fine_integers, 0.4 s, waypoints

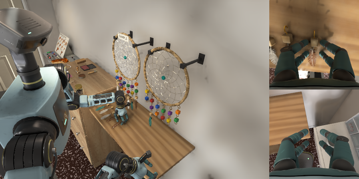R 436 -174 163, 63 12 -77, 19 -98 0, 29, tips 19 -22 131, 19 23 131, -19 22 131, -19 -22 131. L 397 337 16, 0 0 -100, 51 -86 0, 28, tips 19 22 131, 19 -22 131, -19 -22 131, -19 22 131. Base. Camera 269 -566 874, 21 82 -54, 97 -25 -1
43578,-17446,16256,-28804,-2784,-10471,2877,1898,-2224,13145,1857,2274,13057,-1857,2205,13109,-1857,-2232,13110,39727,33667,1614,30279,8359,31,2840,1863,2227,13075,1857,-2233,13137,-1857,-2223,13121,-1857,2244,13092,0,0,0

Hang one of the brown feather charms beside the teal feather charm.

43569,-17448,16259,-28790,-2775,-10472,2916,1896,-2219,13149,1857,2282,13052,-1857,2238,13117,-1857,-2202,13127,39727,33666,1613,30278,8360,39,1371,1863,1516,13075,1857,-1479,13140,-1857,-1445,13123,-1857,1464,13093,3,10,-1
